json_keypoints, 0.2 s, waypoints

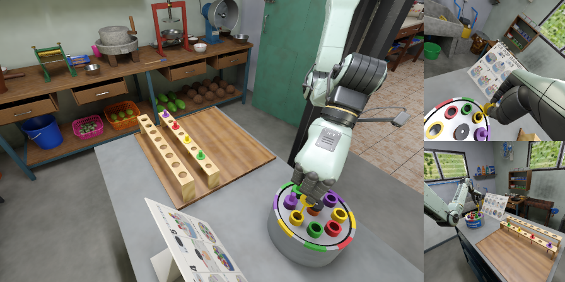R 514 430 244, 0 0 -100, 89 46 0, 0, tips 19 43 148, 21 71 150, 8 55 76, -13 51 68. Camera 840 594 648, -32 -69 -65, -90 43 0
{"arm": {"points": [514.5, 430.3, 364.2, 505.3, 425.4, 244.3, 523.2, 434.8, 244.2], "thumb": [19.3, 43.2, 148.2], "index": [21.3, 70.6, 150.3], "middle": [8.4, 54.5, 76.0], "ring": [-13.5, 51.4, 67.6]}}

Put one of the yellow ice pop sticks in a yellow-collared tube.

{"arm": {"points": [516.3, 422.0, 356.0, 507.2, 421.7, 235.9, 525.4, 431.2, 236.3], "thumb": [20.6, 52.9, 145.5], "index": [22.5, 61.3, 147.5], "middle": [8.4, 54.6, 76.0], "ring": [-13.5, 51.4, 67.5]}}
